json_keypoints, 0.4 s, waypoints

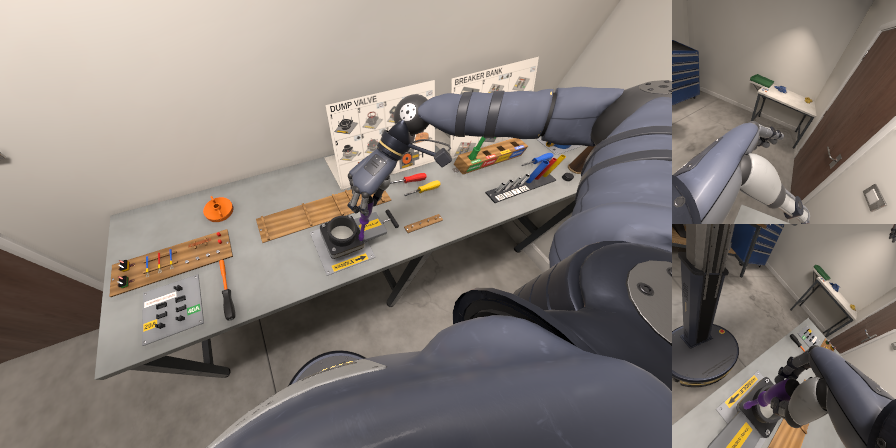R 429 -240 1116, 1 0 -100, -29 96 -1, 20, tips 16 28 124, 24 61 126, 5 66 125, -11 43 56, -22 42 51. L 396 405 1463, 74 40 -54, 48 -88 0, 96, tips 15 12 123, 21 -106 124, 4 -106 125, -13 -107 122, -28 -104 102. Base. Head -22 57. Camera 113 -25 1615, 50 -21 -84, -38 -92 0
{"right": {"points": [427.4, -239.8, 1236.2, 434.4, -259.5, 1116.4, 423.0, -221.1, 1116.1], "thumb": [15.7, 28.3, 123.9], "index": [23.8, 61.2, 125.7], "middle": [5.4, 65.7, 124.8], "ring": [-10.5, 43.3, 55.7], "little": [-22.0, 41.5, 50.7]}, "left": {"points": [307.6, 356.5, 1528.0, 424.2, 353.9, 1463.4, 368.6, 455.8, 1463.3], "thumb": [15.1, 12.0, 123.1], "index": [21.1, -105.7, 124.2], "middle": [4.0, -106.2, 125.3], "ring": [-12.5, -106.9, 121.5], "little": [-28.1, -104.4, 102.2]}, "base": [0.0, 0.0, 0.000], "head": [-0.390, 1.000]}

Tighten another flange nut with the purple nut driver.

{"right": {"points": [428.7, -238.4, 1230.9, 428.1, -252.7, 1111.1, 430.3, -227.6, 1110.8], "thumb": [17.2, 51.1, 116.0], "index": [21.8, 50.9, 122.4], "middle": [5.4, 52.6, 119.7], "ring": [-10.7, 43.6, 55.5], "little": [-21.4, 41.1, 51.6]}, "left": {"points": [309.5, 355.4, 1527.9, 425.9, 352.9, 1463.1, 370.4, 454.7, 1463.2]}, "head": [-0.388, 0.998]}
